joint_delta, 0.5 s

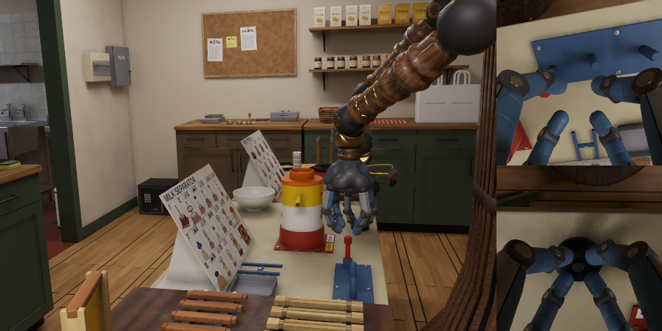R joints 45 52 -133 112 37 -75 44, 364 -66 808, 0 0 -100, 69 72 0, 27, tips 0 -24 179, 24 0 179, 0 23 179, -24 0 179. L joints 80 78 -133 127 52 -65 6, 396 364 932, -1 0 -100, -59 81 0, 46, tips 0 33 179, 33 0 179, 0 -33 179, -33 0 178. Torso joints 553. Base. Camera 382 1612 1337, 22 -96 -19, -98 -22 -3

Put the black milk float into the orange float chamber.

R501500499499498501500489t500506500i494500500m500494500r506500500 L500500500500500500500501t500501499i500500500m500500500r501500500 B500500500
